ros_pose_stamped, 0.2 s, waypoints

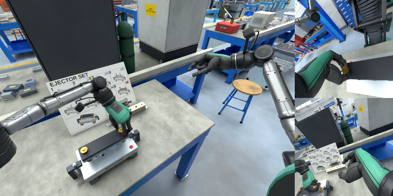R 517 -328 365, 6 84 -55, 100 -8 0, 16, tips 15 25 124, 15 68 125, 6 44 74, -10 40 66, -22 39 60. L 468 -8 145, -1 -1 -100, 72 69 -1, 21, tips 16 -26 124, 24 -62 125, 7 -62 125, -10 -43 56, -22 -42 51. Base. Head -15 39. Camera 94 -21 637, 73 -20 -65, -26 -97 1
right_pose: {position: {x: 0.5175, y: -0.3281, z: 0.3647}, orientation: {x: -0.646, y: -0.597, z: -0.349, w: 0.325}}
right_gripper: {position: 0.0156}
right_thumb: {thumb_x: 0.0148, thumb_y: 0.0254, thumb_z: 0.1240}
right_index: {index_x: 0.0151, index_y: 0.0682, index_z: 0.1251}
right_middle: {middle_x: 0.0064, middle_y: 0.0439, middle_z: 0.0740}
right_ring: {ring_x: -0.0097, ring_y: 0.0400, ring_z: 0.0658}
right_little: {little_x: -0.0216, little_y: 0.0388, little_z: 0.0596}
left_pose: {position: {x: 0.4682, y: -0.0081, z: 0.1450}, orientation: {x: -0.393, y: -0.920, z: 0.007, w: 0.000}}
left_gripper: {position: 0.0206}
left_thumb: {thumb_x: 0.0161, thumb_y: -0.0261, thumb_z: 0.1244}
left_index: {index_x: 0.0238, index_y: -0.0616, index_z: 0.1251}
left_middle: {middle_x: 0.0065, middle_y: -0.0618, middle_z: 0.1249}
left_ring: {ring_x: -0.0098, ring_y: -0.0428, ring_z: 0.0559}
left_little: {little_x: -0.0220, little_y: -0.0416, little_z: 0.0506}
base: {forward: 0.0000, left: 0.0000, turn_left: 0.000}
head: {pan: -0.261, tilt: 0.682}

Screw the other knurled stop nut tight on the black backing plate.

right_pose: {position: {x: 0.5169, y: -0.3295, z: 0.3645}, orientation: {x: -0.645, y: -0.596, z: -0.349, w: 0.325}}
right_gripper: {position: 0.0154}
right_thumb: {thumb_x: 0.0147, thumb_y: 0.0255, thumb_z: 0.1240}
right_index: {index_x: 0.0145, index_y: 0.0686, index_z: 0.1248}
right_middle: {middle_x: 0.0063, middle_y: 0.0440, middle_z: 0.0743}
right_ring: {ring_x: -0.0098, ring_y: 0.0402, ring_z: 0.0654}
right_little: {little_x: -0.0212, little_y: 0.0393, little_z: 0.0592}
left_pose: {position: {x: 0.4669, y: -0.0098, z: 0.1456}, orientation: {x: -0.376, y: -0.926, z: 0.007, w: 0.000}}
left_gripper: {position: 0.0065}
left_thumb: {thumb_x: 0.0161, thumb_y: -0.0311, thumb_z: 0.1234}
left_index: {index_x: 0.0238, index_y: -0.0596, index_z: 0.1241}
left_middle: {middle_x: 0.0065, middle_y: -0.0598, middle_z: 0.1239}
left_ring: {ring_x: -0.0099, ring_y: -0.0430, ring_z: 0.0556}
left_little: {little_x: -0.0216, little_y: -0.0417, little_z: 0.0506}
head: {pan: -0.261, tilt: 0.680}
